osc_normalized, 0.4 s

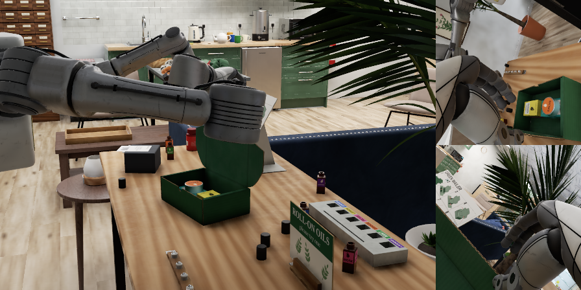R 666 -71 316, 56 14 -82, 73 38 57, 41, tips 14 22 134, 25 79 136, 6 79 135, -11 80 131. L 677 189 250, 13 -48 -87, 80 56 -19, 40, tips 14 -23 134, 25 -79 136, 7 -79 135, -11 -80 132. Base. Camera -139 -1224 571, 53 81 -26, 83 -55 -1

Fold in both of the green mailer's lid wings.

[-0.009, -0.237, 0.017, -0.111, 0.037, 0.444, 0.22, 0.000, 0.000, 0.000, 0.000, 0.000, 0.000, 0.000, 0.000, 0.000, 0.000, 0.000, 0.000, 0.000, -0.002, 0.000, 0.000, 0.000, 0.000, 0.22, 0.000, 0.000, 0.000, 0.000, 0.000, 0.000, 0.000, 0.000, 0.000, 0.000, 0.000, 0.000, 0.000, 0.000, 0.000]
